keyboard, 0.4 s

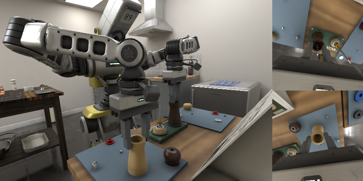R -7 188 330, 0 100 0, -80 0 -60, 46. L 154 155 580, 0 100 0, -69 0 -73, 31. Base. Camera 284, -1 19 98, 100 5 0

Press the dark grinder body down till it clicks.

R> x10 L> f9
